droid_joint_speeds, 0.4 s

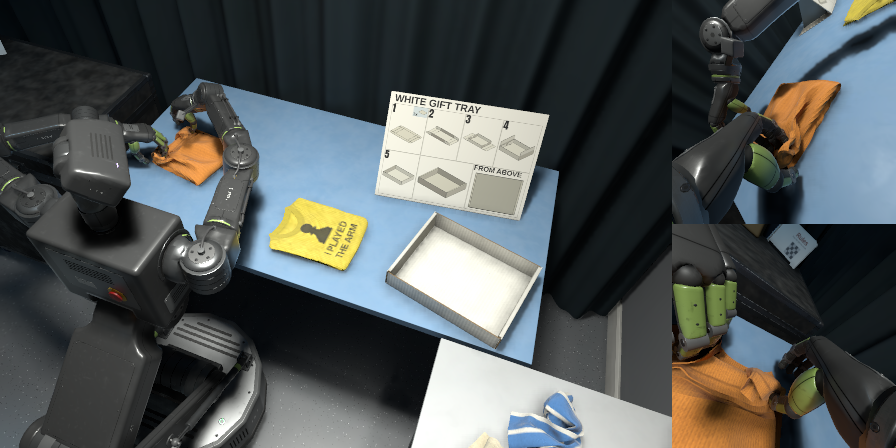R joints 90 -11 -83 39 110 -52 -35, 576 208 836, 5 19 -98, 24 95 19, 40, tips 15 17 124, 21 72 125, 4 72 125, -12 73 122, -27 75 109. L joints 96 79 -91 130 -96 48 -167, 413 214 836, 13 -10 -99, -74 66 -16, 37, tips 15 -21 124, 21 -73 125, 4 -73 125, -13 -73 122, -27 -75 109. Torso joints 230. Base. Camera -430 -689 1892, 59 22 -78, 36 -93 1

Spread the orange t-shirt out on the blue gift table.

[0.14, -0.03, 0.09, -0.08, 0.02, -0.17, 0.01, 0.62, -0.001, 0.003, 0.000, 0.000, 0.000, 0.000, 0.000, 0.000, 0.000, 0.000, 0.000, 0.000, 0.000, 0.000, 0.000, 0.18, -0.10, 0.16, -0.07, 0.26, 0.34, 0.00, 0.61, 0.000, 0.000, 0.000, 0.000, 0.000, 0.000, 0.000, 0.000, 0.000, 0.000, 0.000, 0.000, 0.000, 0.000, 0.000, 0.000, 0.000, 0.000, 0.000]
